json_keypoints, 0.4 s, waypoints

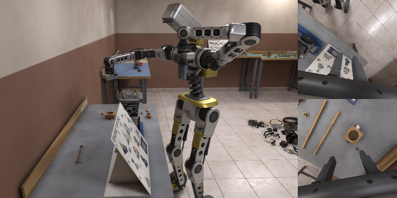R 466 -390 969, 0 0 -100, 93 36 0, 60. L 330 270 1181, 0 0 -100, 0 100 0, 24. Base. Camera 1028 1144 1431, -48 -82 -32, -87 50 0
{"right": {"points": [466.1, -390.4, 1088.9, 429.0, -404.6, 968.9, 503.2, -375.9, 968.9]}, "left": {"points": [329.2, 269.7, 1301.5, 329.6, 291.7, 1181.5, 329.5, 247.9, 1181.5]}, "base": [0.0, 0.0, 0.000]}

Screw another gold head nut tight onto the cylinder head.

{"right": {"points": [522.5, -434.6, 940.8, 496.9, -439.3, 820.8, 548.4, -429.0, 820.9]}, "left": {"points": [329.3, 269.6, 1301.4, 329.6, 291.7, 1181.5, 329.6, 247.9, 1181.4]}}
